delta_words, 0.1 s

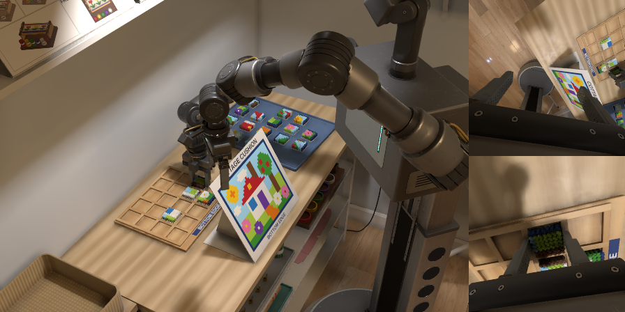R -165 1298 1522, 0 100 0, 88 0 -48, 53. L -69 896 1090, 0 100 0, -29 0 96, 110. Base. Camera 1330, -2 61 79, 100 3 0

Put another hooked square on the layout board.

R up 7 tipaway 0 open 11 L right 1 up 1 tipaway 0 B500500500
